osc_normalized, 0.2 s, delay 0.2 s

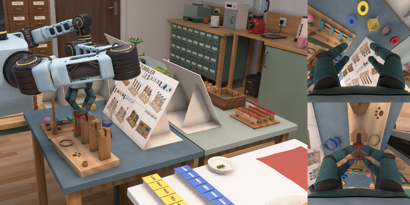R 298 -105 163, 0 -3 -100, -100 4 -1, 18, tips 19 -17 130, 19 17 130, -19 19 131, -19 -19 130. L 473 150 220, 5 -10 -99, 92 39 1, 49, tips 19 32 131, 19 -33 131, -19 -32 131, -19 33 131. Base. Camera -276 -1210 661, 60 71 -36, 77 -64 4

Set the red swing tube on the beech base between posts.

[0.000, 0.000, 0.000, 0.000, 0.000, 0.000, 0.94, 0.000, 0.000, 0.000, 0.000, 0.000, 0.000, 0.000, 0.000, 0.000, 0.000, 0.000, 0.000, 0.000, 0.000, 0.000, 0.000, 0.000, 0.000, 0.12, 0.000, 0.000, 0.000, 0.000, 0.000, 0.000, 0.000, 0.000, 0.000, 0.000, 0.000, 0.000, 0.000, 0.000, 0.000]
